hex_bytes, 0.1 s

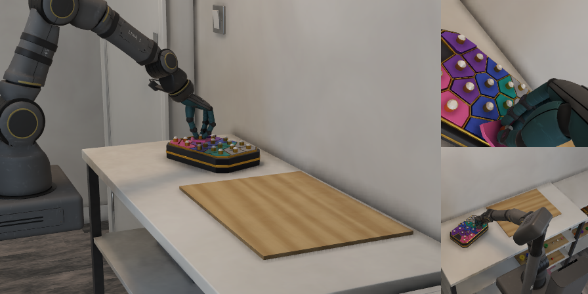R -58 426 1837, 0 100 -1, 89 1 46, 5, tips 13 31 105, 18 48 106, 4 49 106. Base. Camera 513, 0 24 97, 100 1 0

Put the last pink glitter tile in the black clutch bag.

8D387C7FC7FC7F965CFFF800800800800800800800800800800800800
